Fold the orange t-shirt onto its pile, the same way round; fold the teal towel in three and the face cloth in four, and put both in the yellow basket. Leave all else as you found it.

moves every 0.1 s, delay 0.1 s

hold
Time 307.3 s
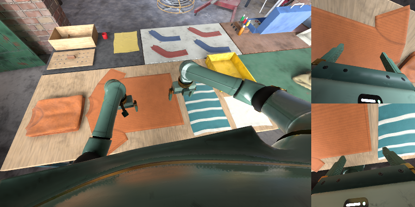C560 R539651341501600500598499520110e595586297 L459658321500600500402500479110e449611249

Le495500501
Le487500502
Le483500503
hold
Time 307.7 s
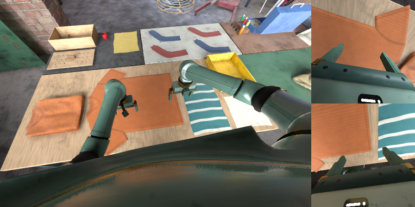C560 R539651341501600500598499520110e595586297 L459658321499600500402499479110e445611250

R500499499
hold
hold
hold
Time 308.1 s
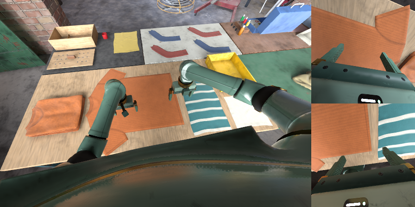C560 R539651341501600500598499520110e595586297 L459658321499600500402499479110e444611251

hold
B494501498
L500499499 B480502492
B465503486
B455504482
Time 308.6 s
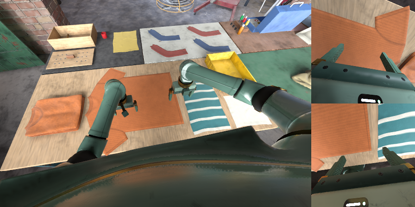C561 R539651340501600500598499520110e596586292 L459659320500600499402500479110e445611246

B453504481
B459504484
B473503490
hold
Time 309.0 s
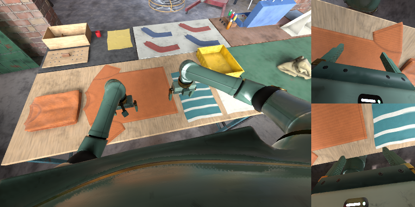C560 R539651341501600501598499520110e595586298 L459658321499600501402500479110e444611251

hold
hold
hold
hold
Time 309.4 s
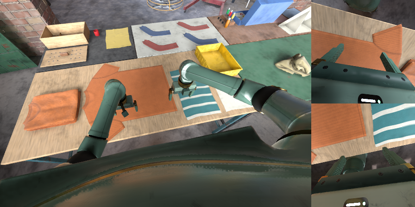C560 R539651340501600500598499520110e595586296 L459658321500600500402499479110e444611249

hold
hold
hold
hold
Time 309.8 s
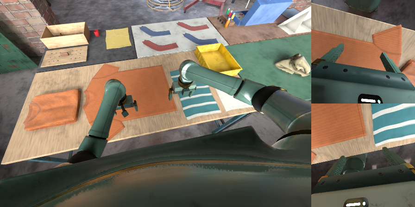C560 R539651341501600500598499520110e595586297 L459658321500600500402500479110e444611250

hold
R500499500500498500500 L498499498500502500500
R500499501500496500495 L496498498500504500495
R500498502500493500500 L493497497500507500500
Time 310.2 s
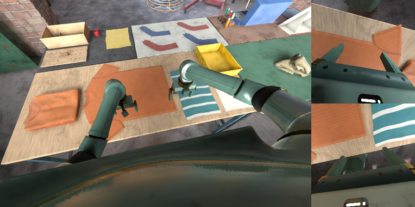C560 R539651341501600500598499522107e595586297 L459658321500600500402500481110e444611250

R500498502500490500495 L491497495500510500495
R500497503500487500500 L489496493500513500500
R499497503500485500495 L487495492500514500495
R499496504500484500500 L486494492500515500500
